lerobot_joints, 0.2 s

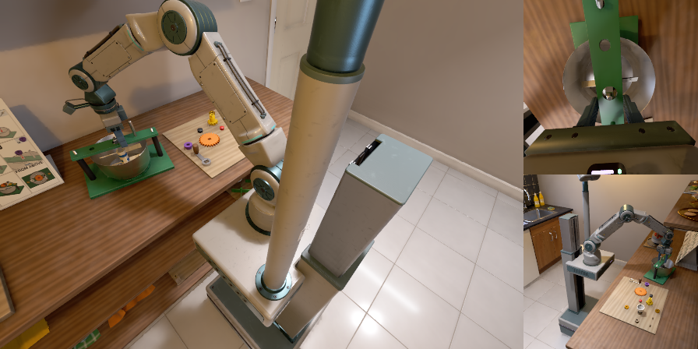R joints -3 38 24 87 -19 58 -44, 599 187 139, 1 -1 -100, 97 -22 1, 44. Torso joints 508. Base. Camera -166 336 678, 43 -52 -74, -72 -69 6
{"j1.pos": -3.3, "j2.pos": 38.4, "j3.pos": 24.3, "j4.pos": 87.0, "j5.pos": -18.6, "j6.pos": 58.3, "j7.pos": -44.3, "grip.pos": 40, "t1.pos": 508.3, "forward.pos": 0.0, "left.pos": 0.0, "turn_left.pos": 0.0}

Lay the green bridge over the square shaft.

{"j1.pos": -3.4, "j2.pos": 38.5, "j3.pos": 24.2, "j4.pos": 86.9, "j5.pos": -18.7, "j6.pos": 58.0, "j7.pos": -44.0, "grip.pos": 31, "t1.pos": 508.7, "forward.pos": 0.1, "left.pos": 0.0, "turn_left.pos": 0.0}
